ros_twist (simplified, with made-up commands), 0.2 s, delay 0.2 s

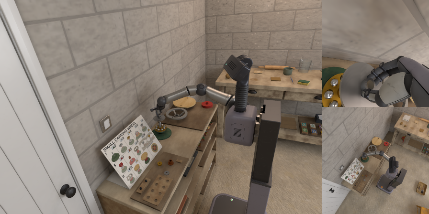R 662 -101 174, 0 0 -100, 71 -71 0, 17, tips 13 23 104, 20 53 106, 4 52 106, -9 36 47. Base. Camera -53 1057 976, 45 -76 -47, -88 -46 -11

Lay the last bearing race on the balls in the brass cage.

twist: {linear: {x: 0.001, y: -0.001, z: -0.002}, angular: {x: 0.00, y: 0.00, z: 0.00}}
gripper: {position: 0.001}
thumb: {thumb_x: 0.000, thumb_y: 0.000, thumb_z: 0.000}
index: {index_x: 0.000, index_y: 0.000, index_z: 0.000}
middle: {middle_x: 0.000, middle_y: 0.000, middle_z: 0.000}
ring: {ring_x: 0.000, ring_y: 0.000, ring_z: 0.000}
cmd_vel: {linear: {x: 0.000, y: 0.000}, angular: {z: 0.00}}
